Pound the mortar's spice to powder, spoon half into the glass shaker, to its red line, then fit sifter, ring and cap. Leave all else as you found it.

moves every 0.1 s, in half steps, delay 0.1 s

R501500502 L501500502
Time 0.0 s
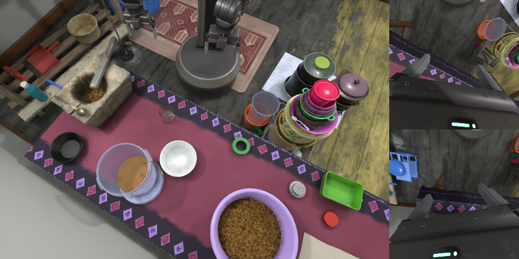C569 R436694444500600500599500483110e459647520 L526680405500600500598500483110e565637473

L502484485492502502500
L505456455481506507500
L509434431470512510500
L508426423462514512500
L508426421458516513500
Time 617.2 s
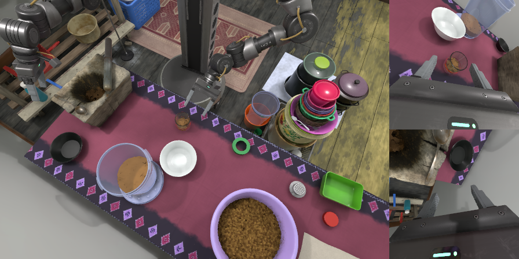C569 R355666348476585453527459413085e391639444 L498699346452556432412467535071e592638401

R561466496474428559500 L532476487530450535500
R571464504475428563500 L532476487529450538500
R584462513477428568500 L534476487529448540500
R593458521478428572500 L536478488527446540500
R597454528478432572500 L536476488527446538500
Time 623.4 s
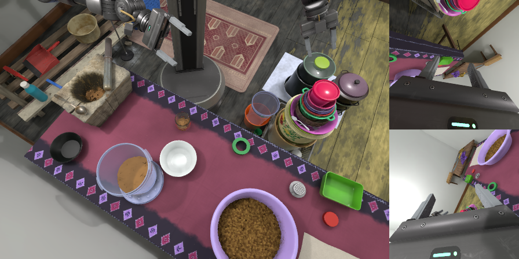C569 R492627363577513438455580460096e376619423 L622658391544573447587451504068e616622496

L499502496 B500500533
R498500499 B500500521
B501500509
L497498497 B508500501
L497498497 B520500499
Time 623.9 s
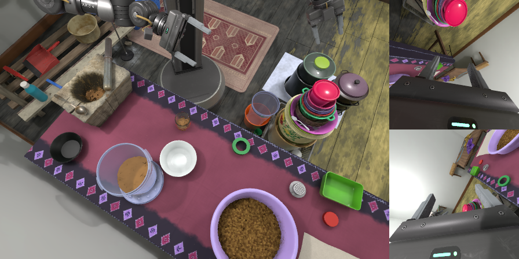C569 R505627364584513446459580456096e383619411 L632659405549573452586451513068e614623508

B535500500
B548500500
B557500500
B564500500
B567500500
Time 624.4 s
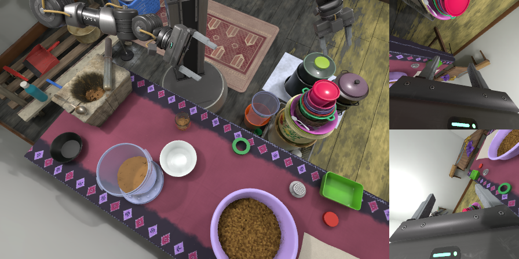C569 R509627346584513446460580456096e388619393 L636658387549573452586451513068e619623491

R498500501 B565500500
B561500500
B553500501
B544500501
B532500501
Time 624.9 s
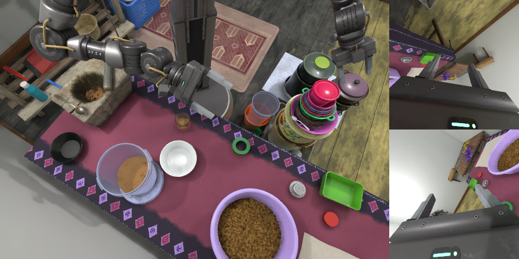C569 R518627315584513447460580456096e397619363 L645659356549573452586451513068e628623460

B518500500
B506500497
B500500488
B499500475
R498500501 L498498499 B499500461
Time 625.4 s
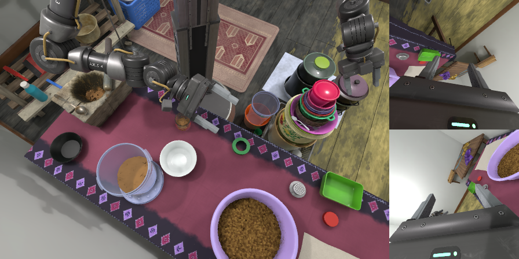C569 R520627307583513446459580456096e399619355 L647659347549573452586451512068e631623450

B500500449
R497502495 B500500438
L498500499 B500500429
B500500424
B500500421
